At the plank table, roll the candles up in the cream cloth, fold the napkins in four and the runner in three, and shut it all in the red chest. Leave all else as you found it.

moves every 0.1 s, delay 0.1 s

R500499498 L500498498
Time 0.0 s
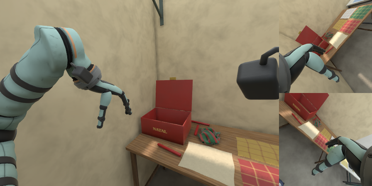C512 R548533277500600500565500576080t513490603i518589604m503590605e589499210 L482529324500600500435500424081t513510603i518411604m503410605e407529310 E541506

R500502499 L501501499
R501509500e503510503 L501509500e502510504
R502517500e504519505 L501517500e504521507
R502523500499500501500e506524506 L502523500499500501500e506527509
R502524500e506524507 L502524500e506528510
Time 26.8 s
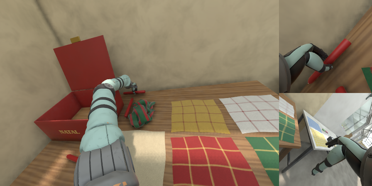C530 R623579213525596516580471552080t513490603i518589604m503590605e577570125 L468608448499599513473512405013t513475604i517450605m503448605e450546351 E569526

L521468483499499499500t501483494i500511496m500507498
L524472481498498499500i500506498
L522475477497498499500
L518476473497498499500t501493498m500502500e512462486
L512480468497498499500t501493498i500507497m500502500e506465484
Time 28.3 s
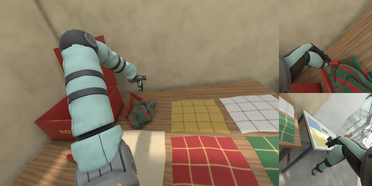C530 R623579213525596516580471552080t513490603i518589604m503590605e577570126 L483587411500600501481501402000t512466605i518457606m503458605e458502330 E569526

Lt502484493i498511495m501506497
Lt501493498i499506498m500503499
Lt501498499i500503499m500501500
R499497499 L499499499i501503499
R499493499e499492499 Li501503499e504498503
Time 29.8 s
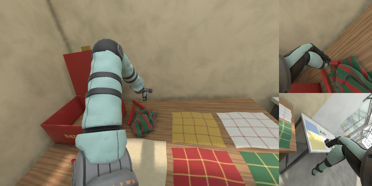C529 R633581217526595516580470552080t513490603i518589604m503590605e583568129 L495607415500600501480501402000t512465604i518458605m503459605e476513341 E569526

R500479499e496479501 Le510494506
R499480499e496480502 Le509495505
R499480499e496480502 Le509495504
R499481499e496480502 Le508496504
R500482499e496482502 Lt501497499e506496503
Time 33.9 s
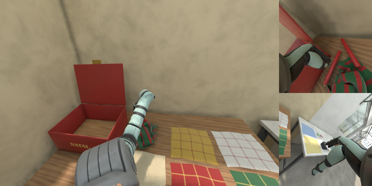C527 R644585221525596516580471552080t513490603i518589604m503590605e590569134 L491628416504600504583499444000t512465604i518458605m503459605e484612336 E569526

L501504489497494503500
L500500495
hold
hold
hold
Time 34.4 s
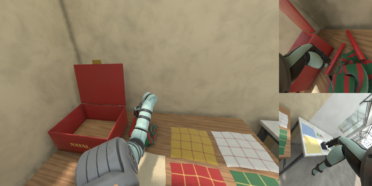C527 R644585221525596516580471552080t513490603i518589604m503590605e590569134 L491630412500600500587500451000t512465604i518458605m503459605e487613335 E569526

L495502502500497500500t501499500i500500499m500498501
L490506505500493500500t500508501i501490502m500489502
L486509507500490500500t500518501i501480501m499480501
L484511507500489500500t500521500i500475501m500479500
L484512508500488500500t501515500i499485499
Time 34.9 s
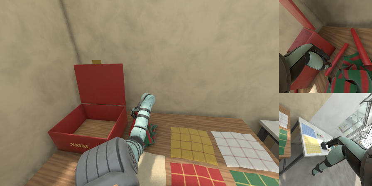C527 R644585221525596516580471552080t513490603i518589604m503590605e590569134 L486635415500600500593500463024t512479605i519442607m503442606e486611337 E569526

L484512508500488500500m501492499
L485512507500489500500i499499499
L486513506501489500500
L489516505501493500500t500501500
L492518503
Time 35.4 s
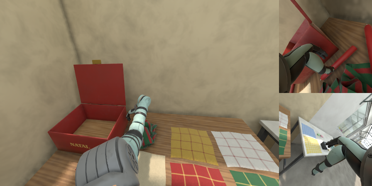C527 R644585221525596516580471552080t513490603i518589604m503590605e590569134 L478644420500600499599500483039t513487605i518435606m504435605e485605342 E569526

L495514501
L497509500
hold
L500499499
hold
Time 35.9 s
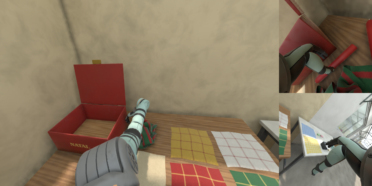C527 R645585221525596516580471552080t513490603i518589604m503590605e590569134 L477649420500600500598500483039t513487605i518435606m504435605e484605343 E569526

hold
L499501498
L499505497
L498508497
L498509497500499500500
L499510497
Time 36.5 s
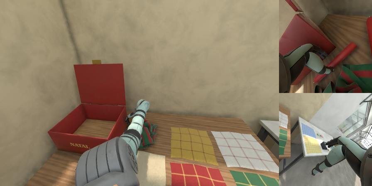C527 R644585221525596516580471552080t513490603i518589604m503590605e590569134 L477652420500600500599500483040t513487605i518435606m504435605e484606342 E569526

L499509497
L499507497
L499504499
L499501499
hold
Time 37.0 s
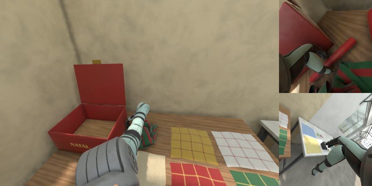C527 R644585221525596516580471552080t513490603i518589604m503590605e590569134 L476657419500600500599500484040t513487605i518435606m504435605e484606342 E569526

hold
hold
L500499499
L500500499
L500501499
L499501499
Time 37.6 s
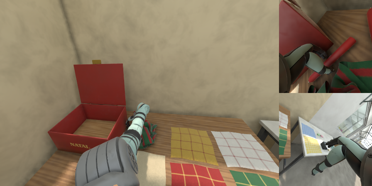C527 R645585221525596516580471552080t513490603i518589604m503590605e590569134 L477658419500600500599500484040t513487605i518435606m504435605e484606342 E569526

L499500499
L499500499
L500501499
L500501499
L500501499
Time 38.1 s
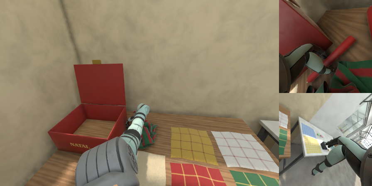C527 R645585221525596516580471552080t513490603i518589604m503590605e590569134 L477659419500600500599500484040t513487605i517435606m504435605e484605342 E569526

L500502499
L500503499
L499499500
hold
hold
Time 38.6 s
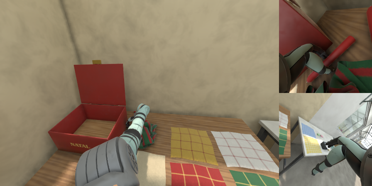C527 R645585221525596516580471552080t513490603i518589604m503590605e590569134 L477659419500600500599500484039t513487605i517435606m504435605e484605343 E569526

hold
hold
hold
L500499498t500496500i500504500m500503500
Lt500495500i500506500m500505500
L499500499t500495500
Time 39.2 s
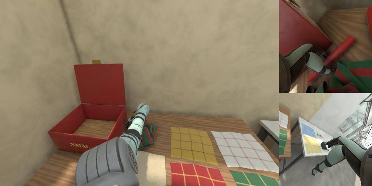C527 R645585221525596516580471552080t513490603i518589604m503590605e590569134 L477659419500600500599500484035t513485605i518437606m504437605e484606342 E569526

Lt500495500i500506500m500505500
L500500499i500506500m500505500
Lt500496500i500507500
Lt500495500i500507499m500505500
Lt500495500i500508499m500505500
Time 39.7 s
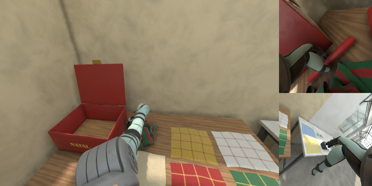C527 R645585221525596516580470552080t513490603i518589604m503590605e590569134 L476659419500600500599500484023t513480605i518443606m504444605e484605343 E569526

Lt500495500i500507499
Lt500499500i500501500m500505500
Lt500494498i500504499m500501499
Lt501484495i500510497m500504498
Lt502474490i499516493m500507496
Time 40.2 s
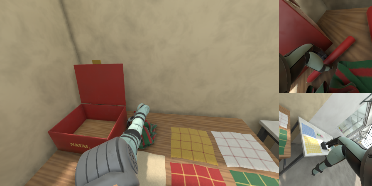C527 R645585221525596516580470552080t513490603i518589604m503590605e590569134 L477659419500600500599500484018t513477604i518447605m504447605e484605343 E569526

Lt503473490i499517493m500508497
Li499518493m500509496
hold
hold
Li499517493
hold
L500500499
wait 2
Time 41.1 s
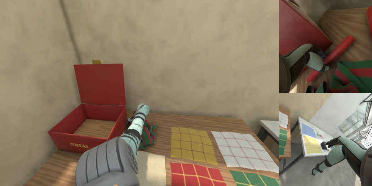C527 R645585221525596516580471552080t513490603i518589604m503590605e590569134 L477659419500600500599500484015t513475604i517448605m503447605e484605343 E569526

hold
hold
hold
L500501499
hold
L500500499
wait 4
L500498499
L500495499
L500492499
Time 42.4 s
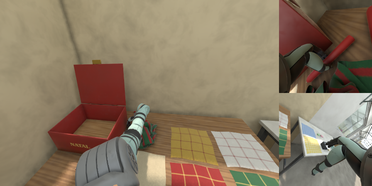C527 R645585221525596516580471552080t513490603i518589604m503590605e590569134 L477659419500600500599500484015t513476604i517448605m503447605e484606342 E569526

L500489498
L500488498
L499489499
L500491499
L500493499
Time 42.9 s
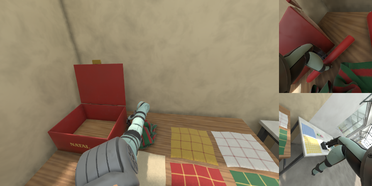C527 R645585221525596516580471552080t513490603i518589604m503590605e590569134 L477654419500600500599500483015t513476604i517448605m503447604e484606342 E569526

hold
hold
hold
L501488497501502500500
L502479495501504500500
L503474492500505500500
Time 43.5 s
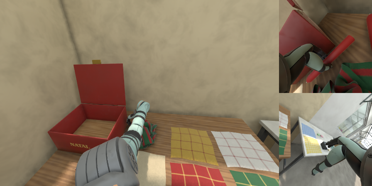C527 R644585221525596516580471552080t513490603i518589604m503590605e590569134 L478651418500600501598500481015t513476604i517448605m503447604e484608340 E569526

L505470490500506500500
L507473486500508500500
L509477483500510500500
L511484480499512500500e499515484
L513490477499514500500
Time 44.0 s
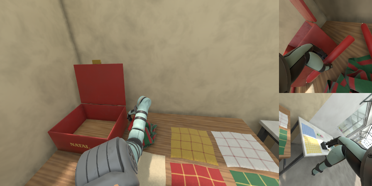C527 R644585221525596516580471552080t513490603i518589604m503590605e590569134 L481637412501600501594500466015t513476604i517448605m503447604e485616333 E569526

L513493476499514500500
L512494475499513500500
L512496475500513500500
L511497476500514500500
L509499476499514500500e490510481
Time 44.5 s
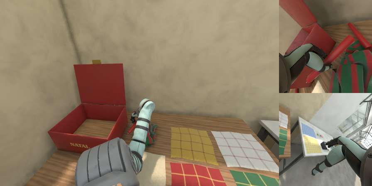C527 R644585221525596516580471552080t513490603i518589604m503590605e590569134 L488634399500600501582500443015t513476604i517448605m503447604e483624321 E569526

L507501477499514500500
L504503478499514500500
L502505478499514500500t502475490m500508497
L501505478499514500500
L501505478499514500500
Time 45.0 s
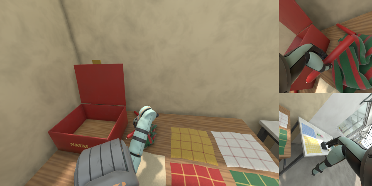C527 R645585221525596516580471552080t513490603i518589604m503590605e590569134 L491636386500600501564501423015t513476604i517448605m503447605e474629310 E569526

L501505479499513500500
L501506479500513499500e475502483
L501505478500514499500e471500484
L501505478499514500500e473498484
L501505479499513500500
